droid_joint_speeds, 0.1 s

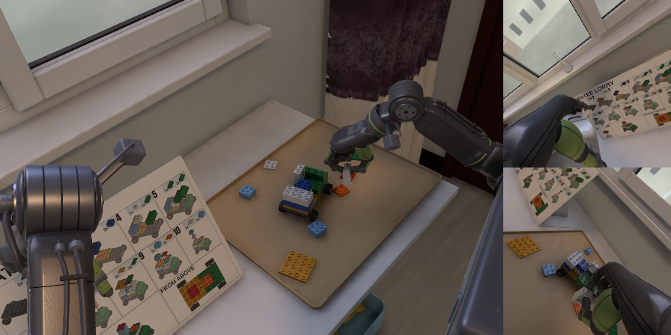R joints 1 43 14 128 53 -90 3, 391 -325 114, -1 0 -100, 96 29 -1, 3, tips 18 34 106, 18 58 108, 6 45 63, -10 43 56, -22 42 51. L joints 95 48 -59 97 70 -98 42, 532 248 366, 0 0 -100, -100 0 0, 96, tips 15 12 123, 21 -106 124, 4 -106 125, -13 -107 122, -28 -104 102. Torso joints 372. Base. Camera 116 385 835, 45 -59 -67, -84 -53 -9

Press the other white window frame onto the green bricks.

[0.85, -0.14, -0.81, -0.33, -0.64, -0.23, 0.70, 1.00, 0.000, 0.000, 0.000, 0.000, 0.000, 0.000, 0.000, 0.000, 0.000, 0.000, 0.000, 0.000, 0.000, 0.000, 0.000, 0.00, 0.00, 0.00, 0.00, 0.00, 0.00, 0.00, 0.00, 0.000, 0.000, 0.000, 0.000, 0.000, 0.000, 0.000, 0.000, 0.000, 0.000, 0.000, 0.000, 0.000, 0.000, 0.000, 0.000, 0.000, 0.000, 0.00]
